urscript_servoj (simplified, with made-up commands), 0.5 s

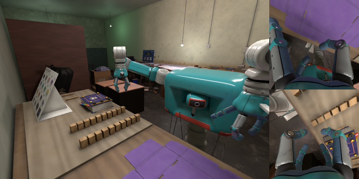R joints 90 83 -54 113 114 -107 129, 390 -324 177, -1 0 -100, 29 -96 0, 50, tips 0 -32 123, 32 0 123, 0 31 123, -32 0 123. L joints 101 78 -65 113 -65 102 43, 397 281 180, 0 0 -100, 95 -30 0, 36, tips 0 25 111, 95 0 110, 0 -25 111, -96 0 109. Torso joints 328. Base. Camera 811 320 410, -60 -74 -30, -77 63 -1
right: servoj([1.5787, 1.4474, -0.9439, 1.9697, 1.9835, -1.8678, 2.2539])
right: rq_move(155)
right: set_thumb([0.000, -0.032, 0.123])
right: set_index([0.032, 0.000, 0.123])
right: set_middle([0.000, 0.031, 0.123])
right: set_ring([-0.032, 0.000, 0.123])
left: servoj([1.7598, 1.3671, -1.1299, 1.9680, -1.1304, 1.7823, 0.7503])
left: rq_move(182)
left: set_thumb([0.000, 0.025, 0.111])
left: set_index([0.095, 0.000, 0.110])
left: set_middle([0.000, -0.025, 0.111])
left: set_ring([-0.096, 0.000, 0.109])
set_torso([0.328])
set_base([0.000, 0.000, 0.0000])

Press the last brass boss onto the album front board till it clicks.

right: servoj([1.6038, 1.4181, -0.9560, 1.9734, 1.9947, -1.8633, 2.2931])
right: set_index([0.031, 0.000, 0.123])
left: servoj([1.7589, 1.3676, -1.1299, 1.9676, -1.1300, 1.7821, 0.7494])
left: set_index([0.097, 0.000, 0.108])
set_base([0.000, 0.000, 0.0003])
